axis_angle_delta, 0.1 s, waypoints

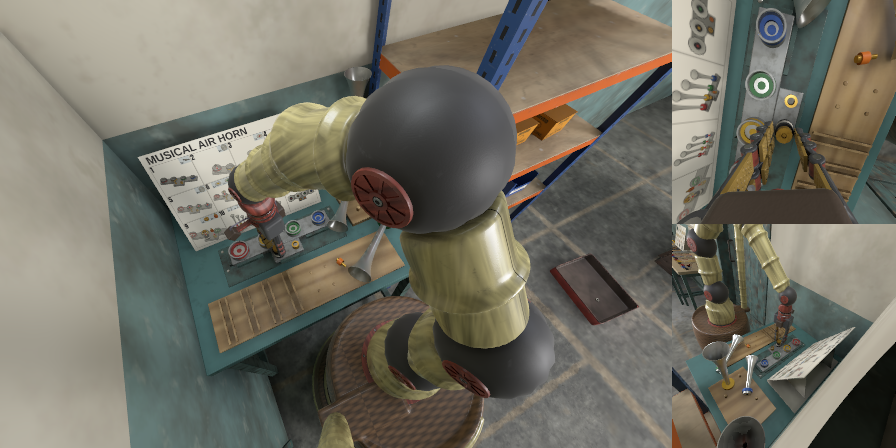R 419 187 72, 1 0 -100, -95 -33 -1, 33. Camera 37 167 774, 47 -20 -86, -39 -92 0

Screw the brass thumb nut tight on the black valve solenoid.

position: 0.0 0.0 0.1; rotation: 0.00 0.00 1.00 30.8
